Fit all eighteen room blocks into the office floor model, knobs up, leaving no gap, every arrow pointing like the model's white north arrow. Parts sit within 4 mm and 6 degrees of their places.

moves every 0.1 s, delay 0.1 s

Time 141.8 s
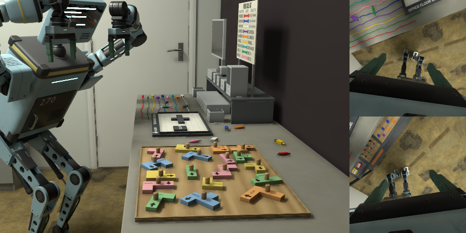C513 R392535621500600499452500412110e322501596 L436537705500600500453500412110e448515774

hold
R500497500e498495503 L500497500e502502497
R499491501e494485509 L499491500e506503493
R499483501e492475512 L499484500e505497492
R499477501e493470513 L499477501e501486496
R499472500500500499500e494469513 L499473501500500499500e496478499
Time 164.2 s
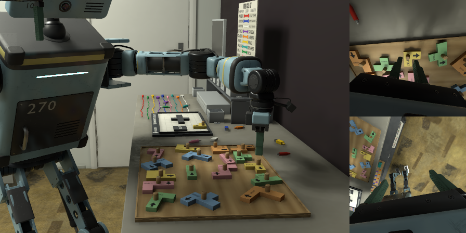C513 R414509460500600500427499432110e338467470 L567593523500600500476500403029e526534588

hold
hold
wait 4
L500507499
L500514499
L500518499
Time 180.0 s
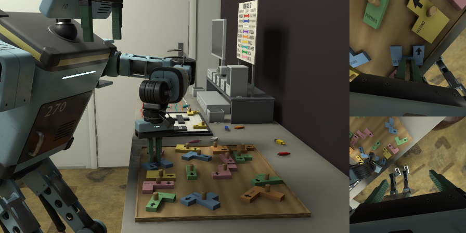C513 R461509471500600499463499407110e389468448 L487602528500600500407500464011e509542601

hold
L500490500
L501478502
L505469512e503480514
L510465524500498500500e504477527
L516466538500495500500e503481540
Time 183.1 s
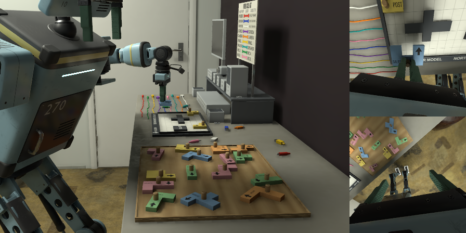C513 R461509471500600499463499407110e388467447 L486588682498600499481499402011e413538696

L497512505e494501499
hold
hold
hold
hold
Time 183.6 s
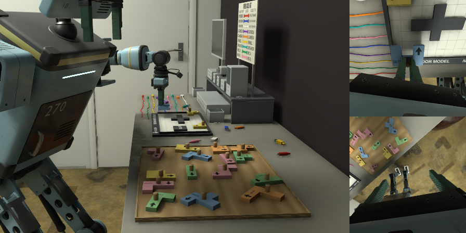C513 R461509471500600499463499407110e389468448 L485592684499600500482500402011e410538696

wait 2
L501505501
L502510501500501499500
L501513501
L500513501
L500511500
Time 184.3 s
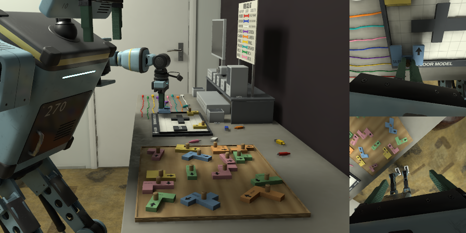C513 R461509471500600499463499407110e389467448 L486596685499600500481500402011e410538696

L500508500
L500507500
L500506501
L499505501e497504500
Re500500500 L498504501
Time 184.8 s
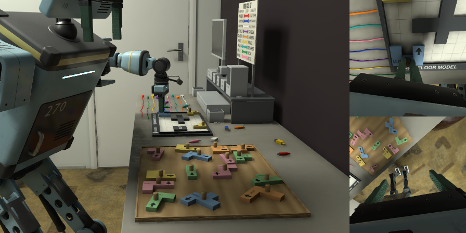C513 R461509471500600499463499407110e389467448 L486601685500600500481500402011e410538696

hold
L500501500
hold
hold
L500500500500500500510
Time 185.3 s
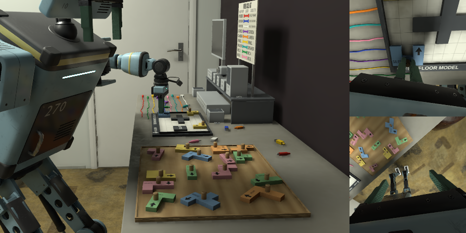C513 R461509471500600499463499407110e388467448 L485602685500600500482500402011e410540695

L500500500499500500507
hold
hold
hold
hold
L500490499
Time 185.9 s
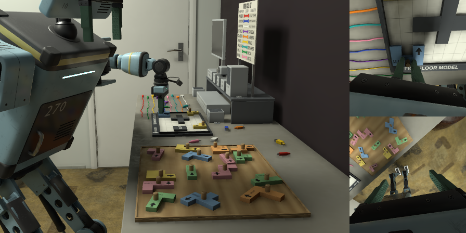C513 R461509471500600499463499407110e389467448 L485602685500600499482499402018e410540695

L501479498501500500511
L506472489
L513469477500501500500
L520469464499502500500
L525473456500504500500e540497504
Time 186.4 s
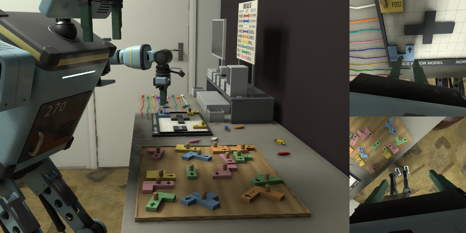C513 R461509471500600499463499407110e389467448 L489589678500600500481500402029e413538696

L527483451500505500500e549499501
L529491448500506500500e554498498
L527497446500506500500
L525500445499506500500
L522501444499506500500
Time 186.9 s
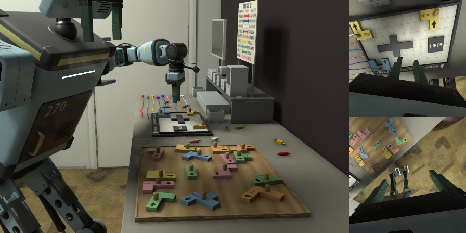C513 R461509471500600499463499407110e389467448 L504582651500600500471500404029e440536696

L518500442500506500500
L513500441500506500500
L509500440499506500500
L504500439499507500500
L500500439500507500500e547495466
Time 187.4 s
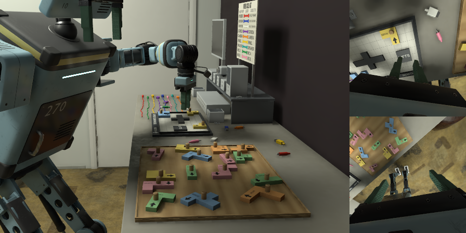C513 R461509471500600499463499407110e389467448 L513582619500600500460500408029e469534686

L495500440500506500500
L491500440499506499500
L485500441499506500500
L481500442499506500500
L477500444500506500500e530494451
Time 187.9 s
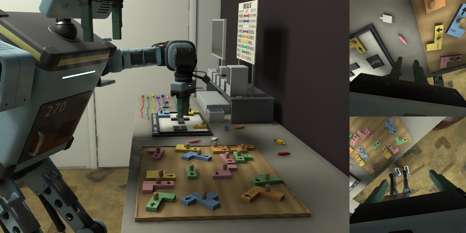C513 R461509471500600499463499407110e389468448 L509582587500600500450500414029e493532665

L473501445500506500500
L471505448499506500500
L470511451499506500500
L473516458499506500500
L477520466500505500500e509508461
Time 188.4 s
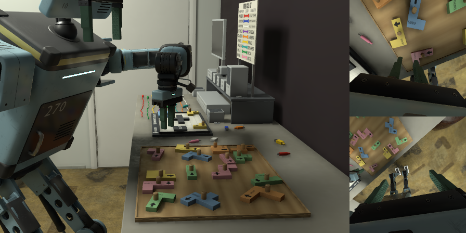C513 R461509471500600499463499407110e389467448 L494585558500600500440500420029e507532637

L484521477500503500500e505507473
L491517486
L496510494
hold
hold
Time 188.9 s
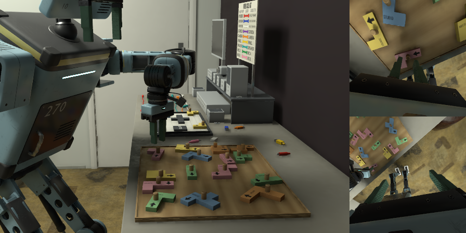C513 R461509471500600499463499407110e389468448 L489594549500600500437500422029e510536622

hold
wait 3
L500506499
L500513499
L500517499
L500518500
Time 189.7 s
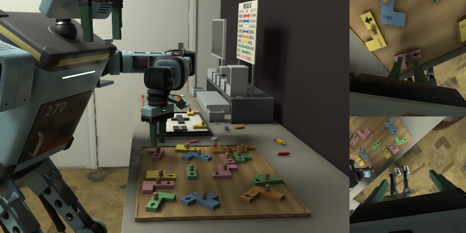C513 R461509471500600499463499407110e389468448 L489596549500600500437500422029e510537622

L500514500
L500508500
L500503500
L500501500
L500500500500500500470
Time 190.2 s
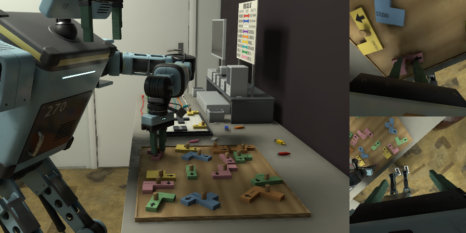C513 R461509471500600499463499407110e389468448 L489602549500600500437500422029e510541622

hold
hold
hold
hold
hold
L500490500
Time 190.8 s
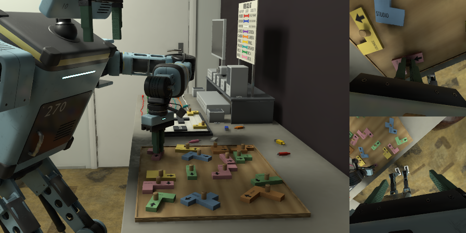C513 R461509471500600499463499407110e389468448 L489602549500600500437500422011e510541622

L501480501
L506471508500501500500
L512467519500503501500
L520466531500506500500e494480539
L526471541500510500500e489483548
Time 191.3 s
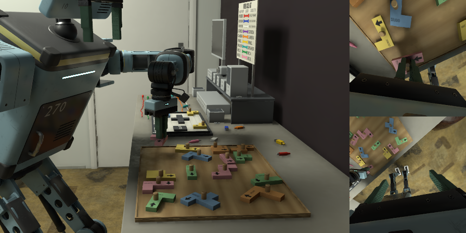C513 R461509470500600500463500407110e389468448 L492589554500600500435500424011e509535627

L529482547501515500500e485492552
L531491551501518500500e480497554
L529497553501519500500
L526499555500519500500
L521501557501519500500
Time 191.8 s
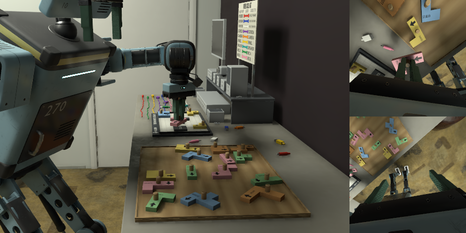C513 R461509471500600499463500407110e388467448 L507582581500600500415500447011e499531655

L517500559501519500500
L512500559501519500500
L508500560500519499500
L503500560500519499500
L498500560501519500500
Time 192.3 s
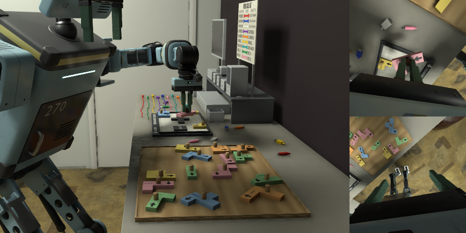C513 R461509471500600500463500407110e388467447 L513582614500600500402500479011e479533679

L494499559501519500500
L490499559501519500500
Re500500501 L485500559501519500500e447505522
L481500557501519500500
L477502555500519499500
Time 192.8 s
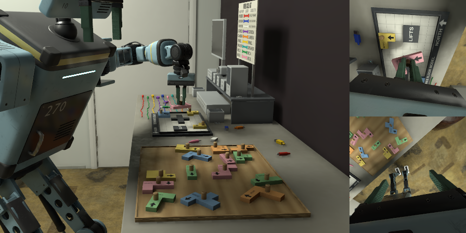C513 R461509471500600500463500407110e388467448 L507582646500600501401500514011e452534693

L474505552500518500500
L475511544501516500500e451506505
L479518535501513500500
L487520522500509500500
L492518512
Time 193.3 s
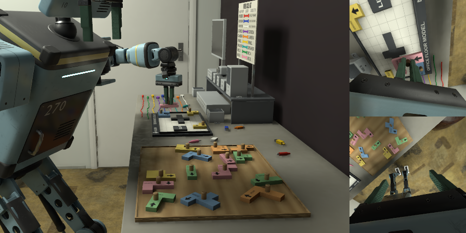C513 R461509471500600499463499407110e388467448 L494588669501600501409501541011e424537697

L497511505
hold
hold
hold
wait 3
L500505501
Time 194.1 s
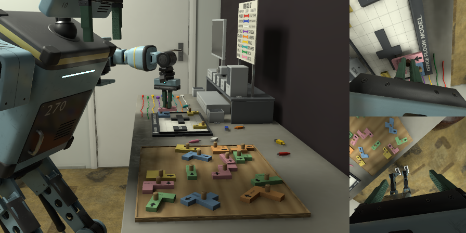C513 R461509471500600499463499407110e388467448 L493592671501600501410501543011e420537697

L500511502
L500513502
L500513501
L500511500e500503500
L500509500
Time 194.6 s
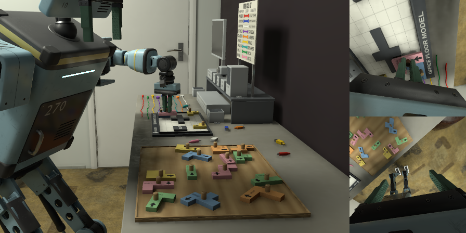C513 R461509471500600499463499407110e388467448 L493598672501600501410501543011e420537697

L500506500
L500506500
L500505500
L500504500
hold
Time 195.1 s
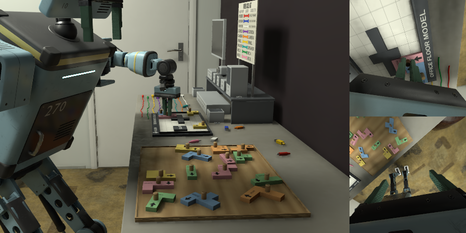C513 R461509471500600499463499407110e388467448 L493601672501600501410501543011e421537697

hold
hold
L500500500500500500510
L500500500500500500506
hold
hold
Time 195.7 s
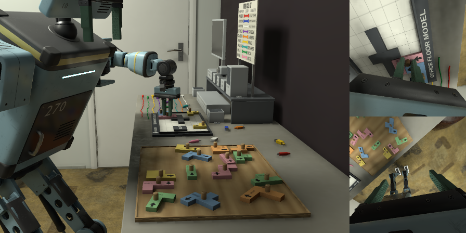C513 R461509471500600499463499407110e388467448 L493601672501600501410501543017e421537697

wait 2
L500490500
L502479498500500500512
L507472487500499500500e512500500
L514470475500498501500e524502501
L522475461500496501500e542500499
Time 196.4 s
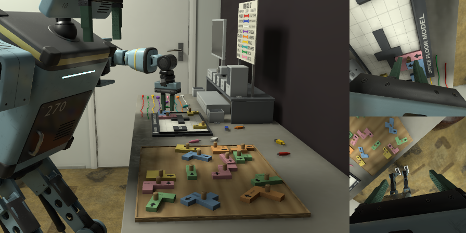C513 R461509471500600499463499407110e388467448 L494594670501600501409501542029e422537697

L527484452500494500500
L528492446500492500500
L526498444499491501500
L525500442499491500500
L525501443500490500500
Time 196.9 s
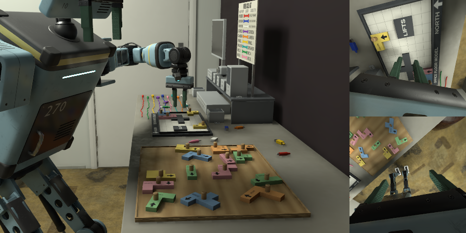C513 R461509471500600499463499407110e388467448 L508586644500600501405500531029e450535694

L525500443500490500500
L525500443499490500500
L525500443499491500500e551495461
L524501444500491500500
L523500448500491499500
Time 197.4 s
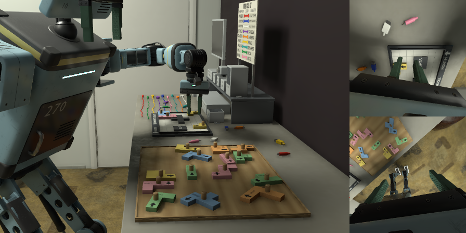C513 R461509471500600499463499407110e388467448 L522586614499600500401499514029e481533677

L519500455499492500500
L515500466499494500500
L510500476500496500500
L505500488
hold
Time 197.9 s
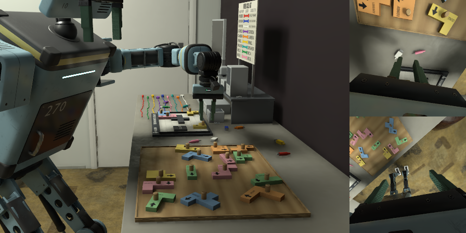C513 R461509471500600499463499407110e388467448 L532586592499600500400499501029e497533659

hold
hold
hold
B501499499
B504494496
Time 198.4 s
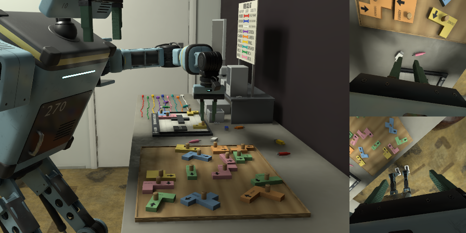C513 R461509471500600499463499407110e388467448 L533586591499600500400499501029e497533659

B508488491
B511482486
B515476482
B518471479
B520468477
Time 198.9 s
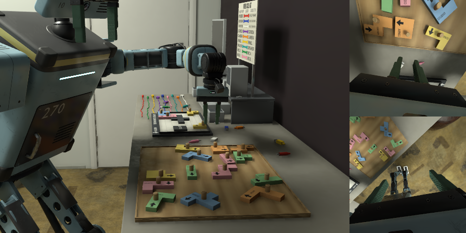C513 R459509460500600499459499409110e386467439 L535586577499600500400499505029e502533646

B521465476
B522464475
B521465474
B520467475
B519469478
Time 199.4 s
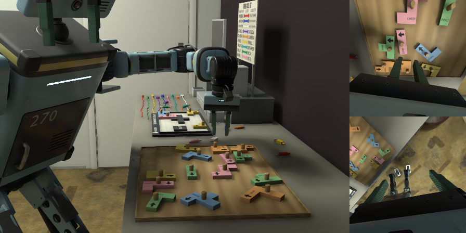C513 R453509431500600500451500413110e377467418 L539586542499600501401499514029e513533613

B517473481
B514478483
B510484487
B506490492
B502496497
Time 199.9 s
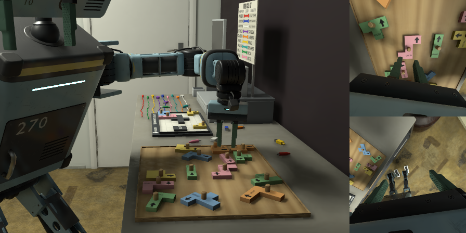C513 R446509411500600500445500417110e370467404 L540586515499600501402499521029e519533589

hold
hold
L499508500 B500500500
L499516499
L499518500
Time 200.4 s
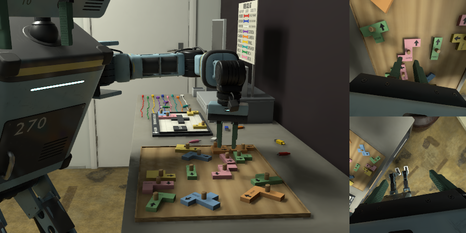C513 R446509410500600499444499417110e369467403 L540587514500600500402499521029e519533587

L499516500
L499510500499499499500
hold
L500500500500500500500
hold
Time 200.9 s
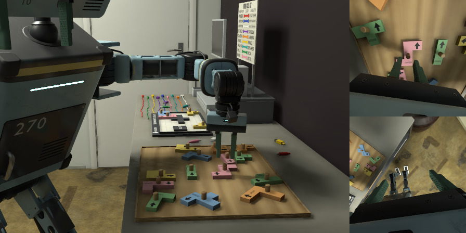C513 R446509410500600499444499417110e369467403 L540594513500600500402500520029e519536587

hold
hold
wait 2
L500506499
L499513497
L499517498
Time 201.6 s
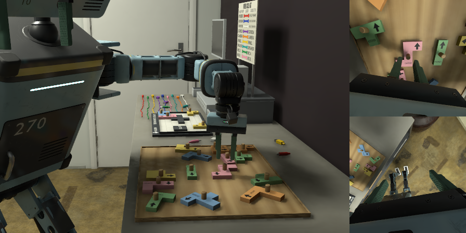C513 R445509410500600499444499417110e369467403 L539595513500600500402500521029e519536587

L500518499
L500514500
L500508501
hold
L500501500
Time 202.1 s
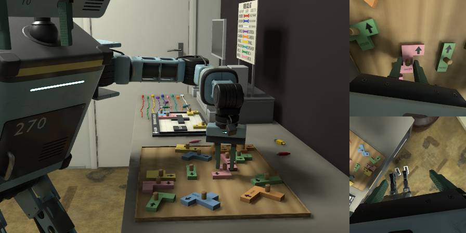C513 R445509410500600499444499417110e369467403 L539602513500600500402500521029e519539586

L500500500500500500470
hold
hold
hold
hold
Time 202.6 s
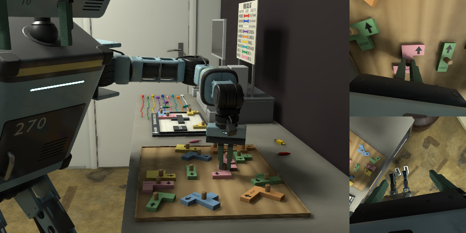C513 R445509410500600499444499417110e369467403 L539602513500600500402500521011e519539586

hold
L500489500
L500478502
L499469512500499500500e496486512
L497465525500496500500e491485523
L495466541500489500500e483488537
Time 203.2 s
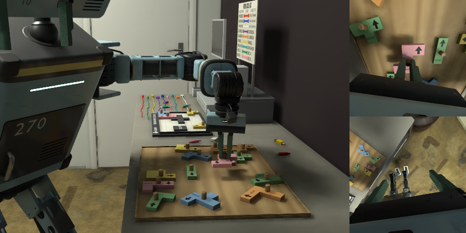C513 R446509410500600500444500417110e369467403 L539592516500600500402500520011e518536588

L494471553500483500500e476492545
L493482559500477501500
L493493562500474501500
L494498562501473500500
L493500563501473500500
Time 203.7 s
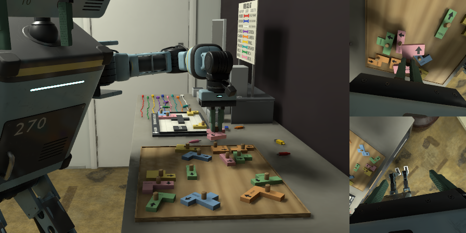C513 R446509410500600500444500417110e369467402 L535582546500600499402500481011e503533612

L493500563500472501500
L493500564500472501500
L493500563501473500500e452504530
L493500563501473500500e452506525
L493500563500473500500e455506519
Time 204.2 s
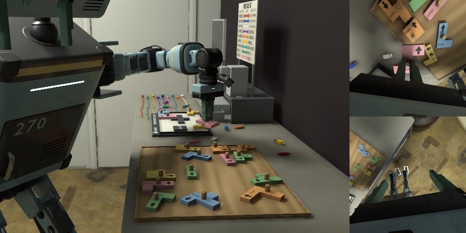C513 R445509410500600500444500417110e369467402 L530582580500600500424500435011e478535632

L493500563500472500500e458505515
L493501562501473500500e462503511
L494504561501474500500e467502508
L494512554501476500500
L495519545500480500500
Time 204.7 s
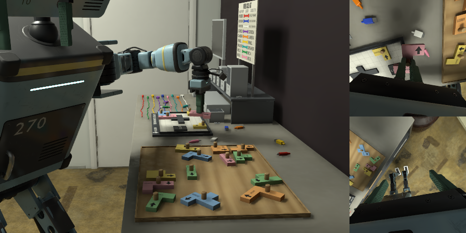C513 R445509410500600499444500417110e369467402 L526583613500600499465499406011e456537639

L497522530500488500500
L499519515500495500500
L500511506501498500500
hold
hold
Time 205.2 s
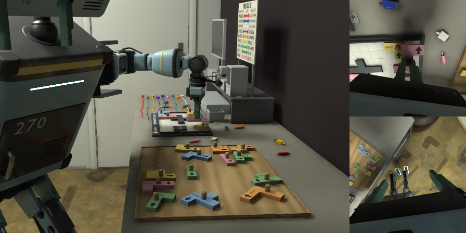C513 R446509410500600499444499417110e369467402 L524592625500600500481499402011e449537640

hold
hold
hold
L500500499
hold
L500500499
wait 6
L501505502e499505500
L501510503499500500500
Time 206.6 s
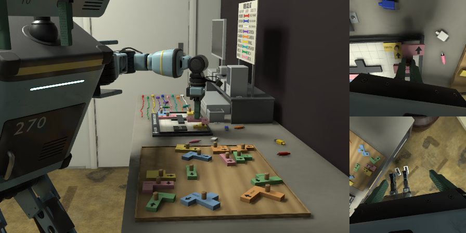C513 R445509410500600499444499417110e369467402 L524592624500600500481500402011e449537640

L500512502
L500510501
L500507500
L500504500
hold
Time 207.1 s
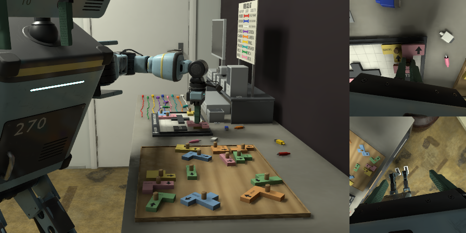C513 R445509410500600499444499417110e369467403 L525597625500600499481499402011e449539640

hold
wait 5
L500503500
L500506500501499500500
L500507500
L501507500
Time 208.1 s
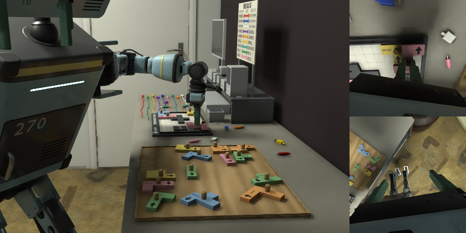C513 R445509410500600499444499417110e369467403 L524599625500600499482499402011e449539640

L500506500
L500504500
hold
hold
L500500500500500500510
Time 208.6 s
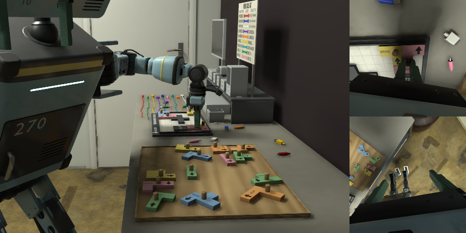C513 R445509410500600499444499417110e369467403 L524602625500600500482500402011e450539640

L500500500500500500506
hold
hold
hold
hold
L500490500
